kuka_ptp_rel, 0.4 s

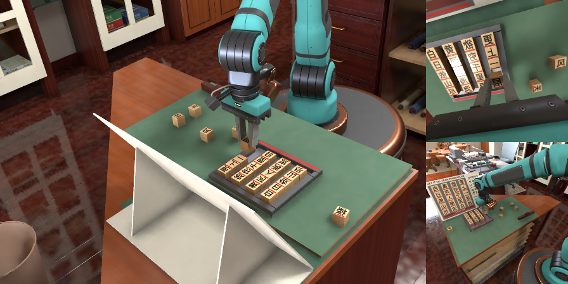R joints -35 6 111 0 63 -159, 565 354 794, 0 0 -100, 24 -97 0, 25. Camera 1037 1113 1430, -36 -73 -58, -86 51 -9

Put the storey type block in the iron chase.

PTP_REL {A1 0.02, A2 0.93, A3 1.33, A4 -0.01, A5 -2.20, A6 -0.60}
GRIP(0.0)
